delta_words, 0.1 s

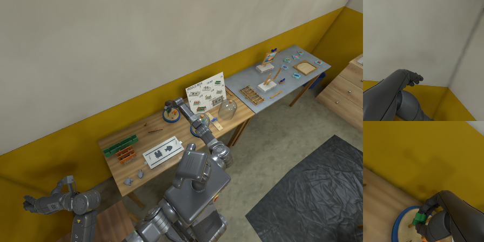R -82 1225 942, -9 99 -6, -55 0 83, 10, tips 15 32 124, 24 57 126, 6 58 125, -10 43 56, -22 42 51. L -529 753 165, -66 50 56, 73 25 63, 96, tips 15 12 123, 21 -106 124, 4 -106 125, -13 -107 122, -28 -104 102. Base. Camera 2139, 2 83 56, 100 -3 0

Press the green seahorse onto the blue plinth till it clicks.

R down 8 near 1 tipaway 0 close 10t503526490i497486494m500489495r500500500l500500500 L right 0
